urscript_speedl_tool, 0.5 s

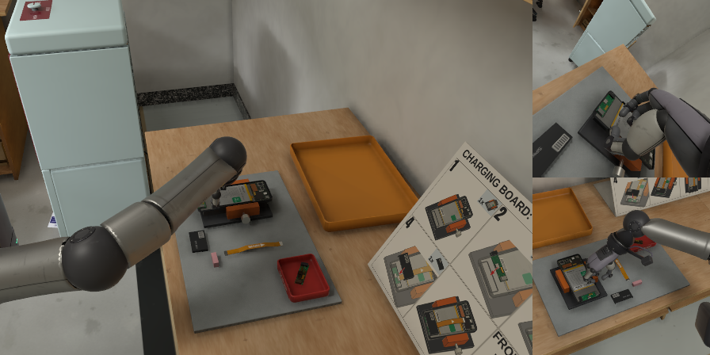R -104 688 885, -3 100 3, -23 -4 97, 10, tips 15 23 90, 15 55 92, 5 37 62, -8 34 55. Base. Camera 1574, 1 58 81, 100 -1 0

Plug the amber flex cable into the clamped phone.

speedl(in_tool([-0.100, -0.157, 0.035, 0.07, -0.03, 0.04]), a=5)
rq_move(221)
set_thumb([0.000, 0.000, 0.000])
set_index([0.000, 0.000, 0.000])
set_middle([0.000, 0.000, 0.000])
set_ring([0.000, 0.000, 0.000])
set_base([0.000, 0.000, 0.000])
